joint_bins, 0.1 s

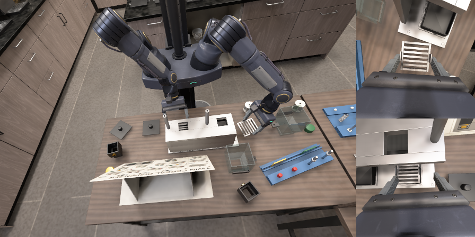R joints -17 51 10 132 50 -44 145, 404 -46 83, 55 7 -84, 5 -100 -5, 94. L joints -16 64 -67 96 67 65 32, 466 307 68, 5 -34 -94, -97 -23 3, 80. Torso joints 571. Base. Camera 896 22 832, -56 -7 -83, 6 99 -13

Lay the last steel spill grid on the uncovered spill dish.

153 112 125 130 104 154 121 211 113 125 123 146 140 118 147 163 128 128 128 128
